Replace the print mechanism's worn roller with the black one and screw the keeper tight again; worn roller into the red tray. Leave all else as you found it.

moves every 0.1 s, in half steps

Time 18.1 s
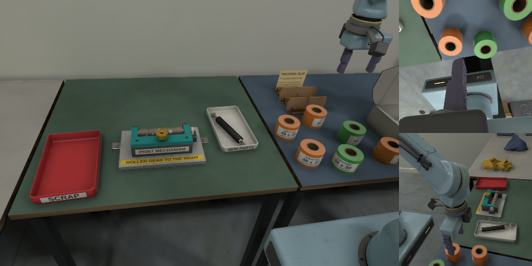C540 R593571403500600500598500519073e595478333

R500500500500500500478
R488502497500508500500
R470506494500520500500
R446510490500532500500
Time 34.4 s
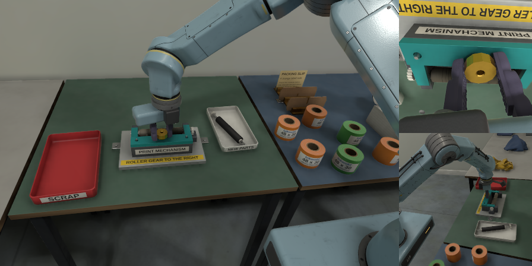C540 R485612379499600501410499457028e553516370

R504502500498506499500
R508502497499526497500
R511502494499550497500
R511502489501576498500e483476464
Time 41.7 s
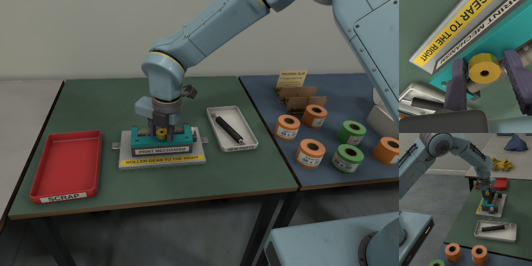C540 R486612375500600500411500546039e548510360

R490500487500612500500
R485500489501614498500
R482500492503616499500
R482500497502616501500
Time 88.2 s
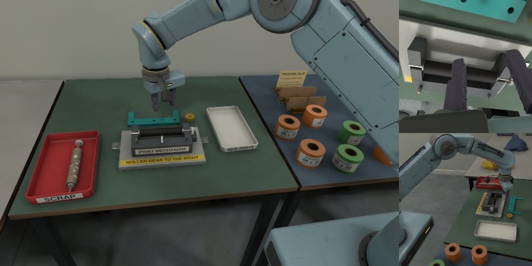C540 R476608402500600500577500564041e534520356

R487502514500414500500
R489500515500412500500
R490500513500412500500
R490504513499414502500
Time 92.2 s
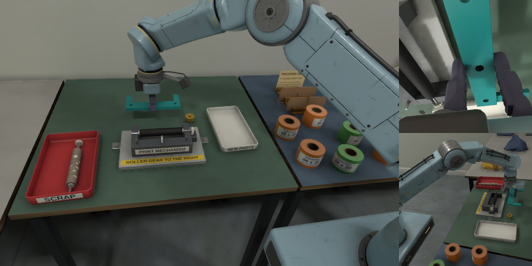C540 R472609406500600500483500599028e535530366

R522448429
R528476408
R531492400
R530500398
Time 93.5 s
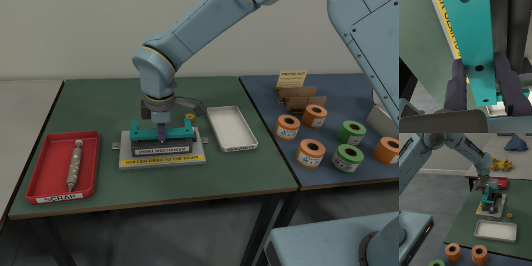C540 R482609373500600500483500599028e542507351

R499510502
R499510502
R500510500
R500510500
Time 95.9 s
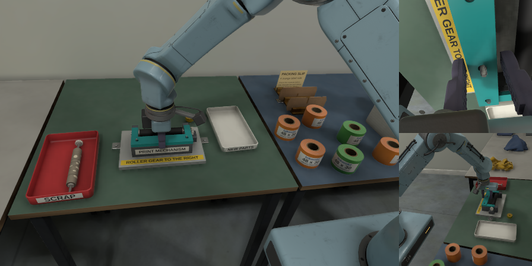C540 R482615373500600500483500599035e540510352

R503456503502496501508
R513452525502482501500
R525468550500466500500
R534484564498454499500
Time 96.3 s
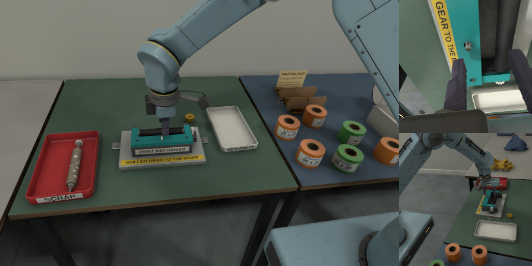C540 R485607378500600501470499595043e545506353

R535494567498450499500
R536500569500448500500
R537502572500448500500
R536500569500448500500
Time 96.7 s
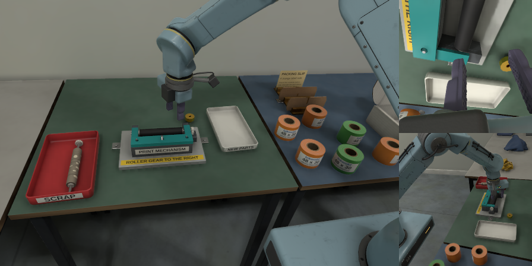C540 R492606393500600500436500577043e553509363

R536500569500448500500
R536502569500448500500
R536508569500450500500
R530534558498458499500
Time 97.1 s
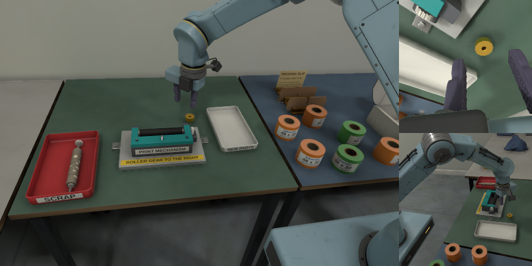C540 R500607408500600501412500547043e560513372

R522556544500468500500
R511560524500482500500
R503548508
R500528500
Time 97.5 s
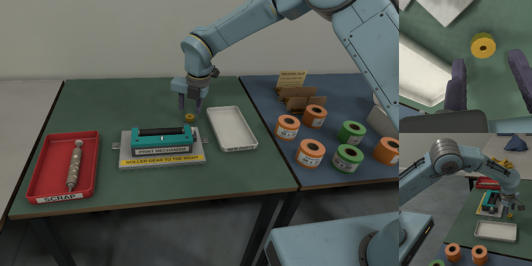C540 R503618415500600500406500533043e561522378

hold
hold
R500500500
R500502500
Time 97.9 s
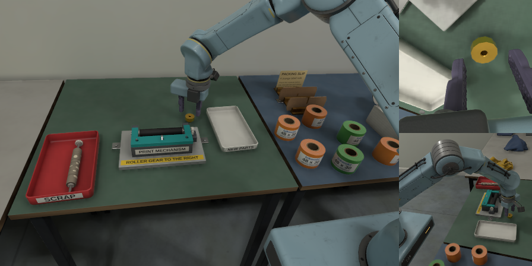C540 R503620415500600500406500533043e560522379

R497516503
R492528503
R493534501
R496528500
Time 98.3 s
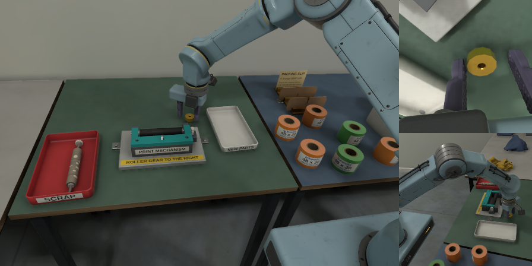C540 R502625415500600500406500534043e559526380

R497516501
R497504503
R497500501
hold
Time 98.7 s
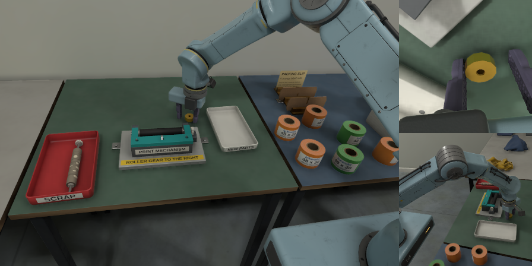C540 R502627415500600500406500533043e558527381

R500500500500500500478
hold
hold
hold
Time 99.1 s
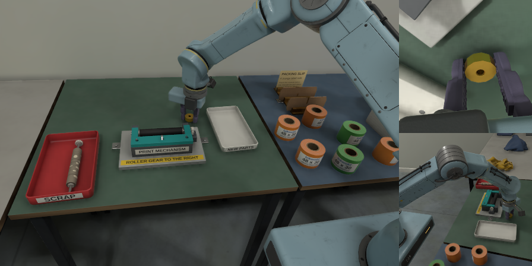C540 R502627415500600500406500534029e558527381

hold
hold
hold
R500500500500500500490
hold
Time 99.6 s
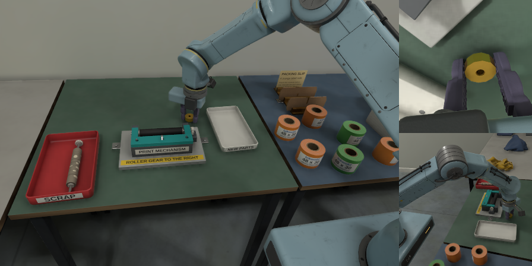C540 R502627415500600500406500534028e558527381

hold
hold
hold
R500474500
R500446500
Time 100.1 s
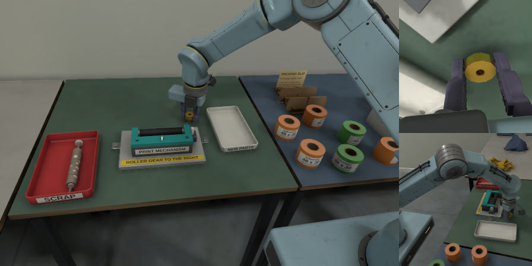C540 R502623415500600500406500533028e558526380

R498418495499498502500
R495406487500492500500
R484420465500478500500
R472446443500464500500
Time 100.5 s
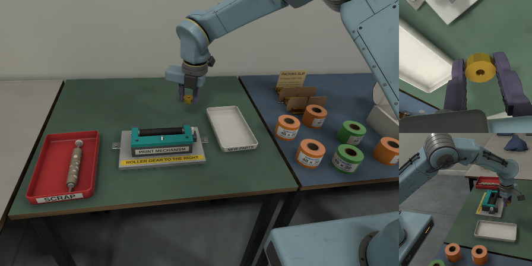C540 R500607412499600500403499526028e561516375

R465474429500456500500
R464490422498454499500
R465500420498452499500
R464500422500452500500
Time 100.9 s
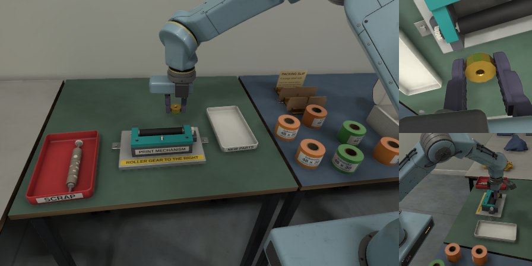C540 R493604395500600500400500492028e558512369

R464500422500452500500
R466504427500454500500
R475516446500466500500
R485526470500482500500
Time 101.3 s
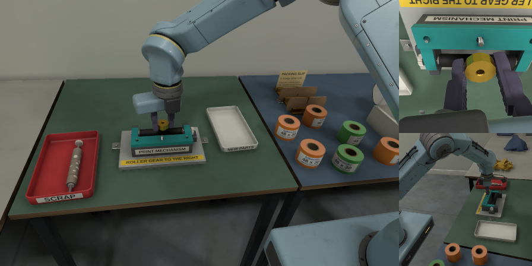C540 R485606380500600501409500459028e554511366

R494522489
R499508497499498502500
hold
hold
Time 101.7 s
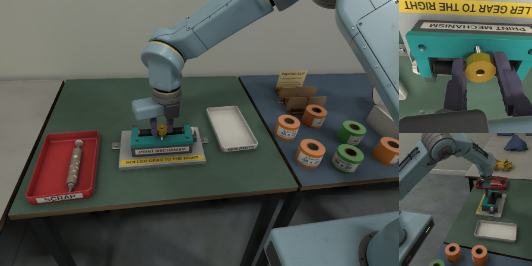C540 R485608379499600500409499458028e553512366

R498506499
R500512500
R500516500
R500514500
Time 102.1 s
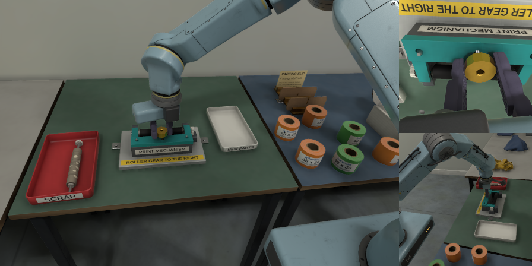C540 R485611379499600500409499458028e552513367

hold
R499504502
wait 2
R500504500501512498500
R500504500499528497500
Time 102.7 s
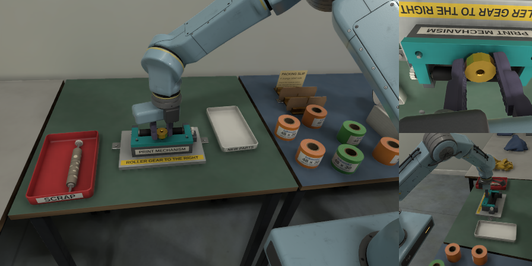C540 R485611378500600500408500461028e551513367

R502504496501548498500
R501504494501568498500
R499504491501586498500
R498504490501598498500
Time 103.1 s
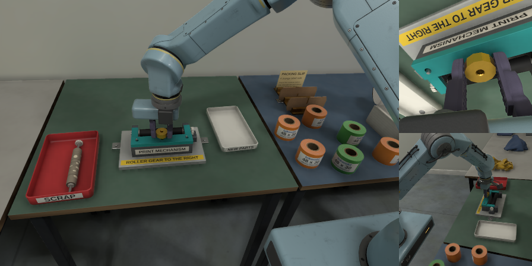C540 R485611377500600499400500506028e549511363

R496504490501608498500
R493504491501610498500
R492504492501612498500
R490504493501616498500
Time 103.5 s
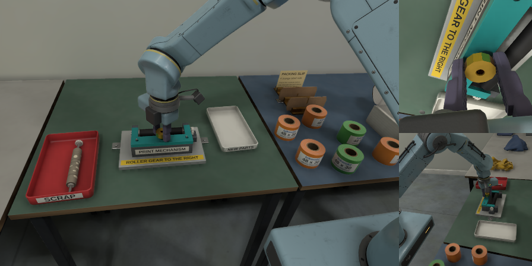C540 R484611374499600499435500576028e545509356

R489504495501618498500
R487504499501618498500
R487504501501616498500
R488504503501616498500
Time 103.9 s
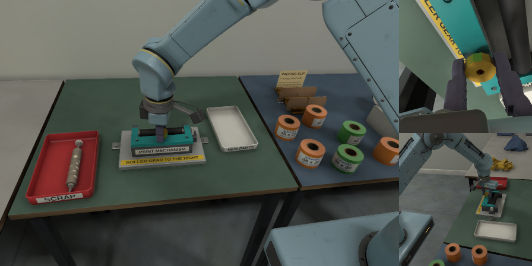C540 R481611374499600500516500599028e539508348

R489504506501618498500
R490504509499616497500
R492502509499616497500
R495502513501616498500
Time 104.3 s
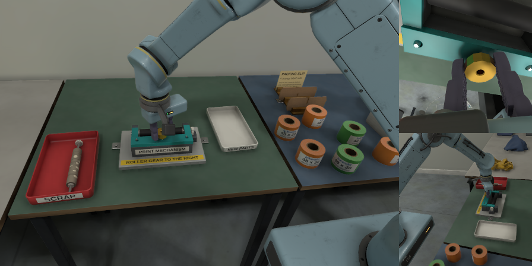C540 R479611376500600500585500552028e533509342

R497502512501616498500
R499502513501616498500
R502502512501614498500
R503502512501616498500
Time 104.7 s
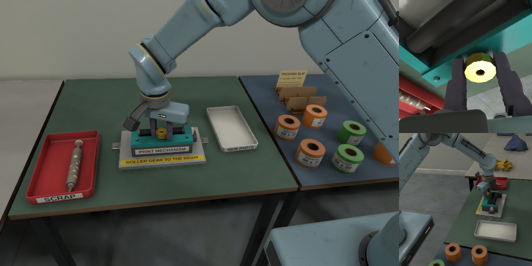C540 R478611379500600500595500469028e528511336

R507502509501614498500
R509502508501616498500
R510502507500616500500
R512502503500616500500
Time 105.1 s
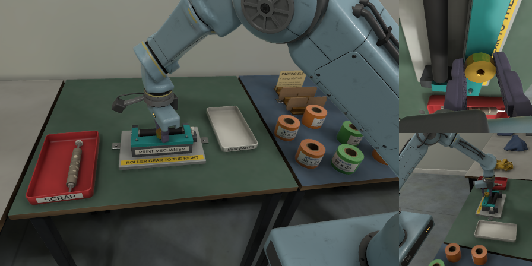C540 R480611381500600500548500412028e523513329

R511502500500614500500
R512502498500614500500
R508502497500598500500
R506502496500572500500
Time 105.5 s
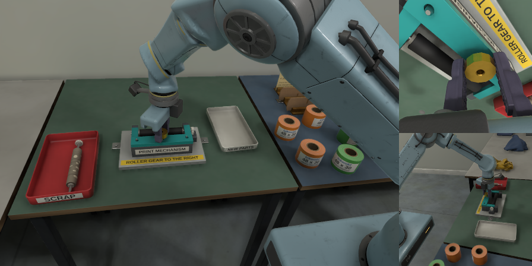C540 R484611381500600500460500409028e519516322

R502502496500544500500
hold
hold
R499502502500500500510
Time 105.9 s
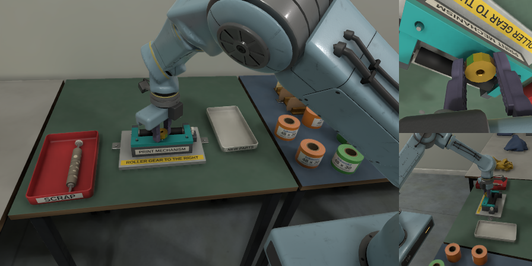C540 R484611380500600500442500418028e517517319

R498502504498496499500
R498502506498476499500
R497502507500450500500
R491500507500418500500
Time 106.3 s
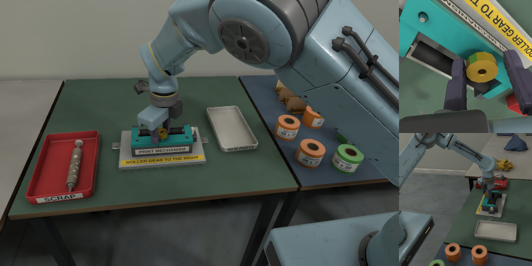C540 R484612381500600500458500409039e518517322

R485500505500394500500
R482500501499384502500
R482500497499382502500
R483500493500382500500
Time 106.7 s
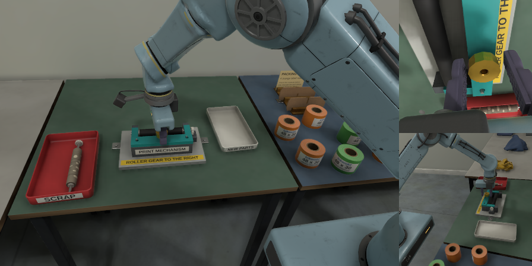C540 R480612381500600500539500408039e523514330

R485500489500380500500
R488500486500380500500
R492500483500382500500
R497500481498384499500
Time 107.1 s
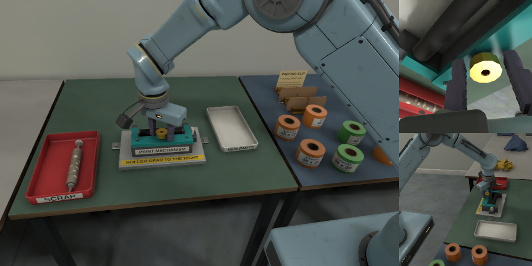C540 R477612379500600500596500473039e528512336

R500500480498384499500
R504500484500382500500
R507500483499382502500
R511500485498382499500
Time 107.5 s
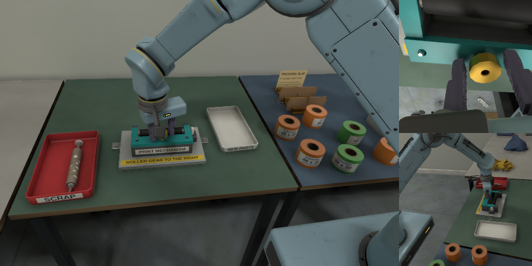C540 R478612375500600500582500557039e533510342

R514500488498382499500
R517500492500380500500
R519500495499382502500
R520500500497382501500
